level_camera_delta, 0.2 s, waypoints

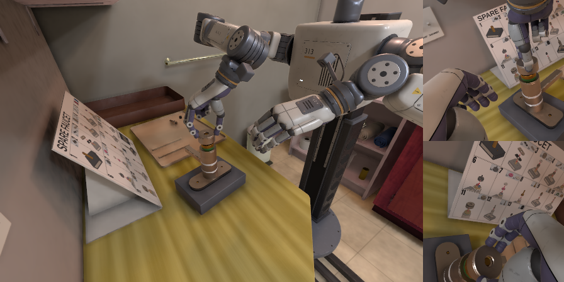R -29 258 453, 0 100 -1, -100 0 0, 38, tips 15 21 124, 24 73 125, 6 74 125, -10 43 55, -22 42 51. L 121 252 394, -35 89 29, 92 27 30, 60, tips 15 -9 124, 21 -84 126, 4 -84 126, -12 -85 121, -28 -87 109. Base. Camera 1314, -3 54 84, 100 6 0

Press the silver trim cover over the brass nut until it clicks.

R501500499499500501485t502519496i498490498m500491498r500500500l500500500 L500500500t500499500i500500500m500500500r500500500l500500501 B500500500
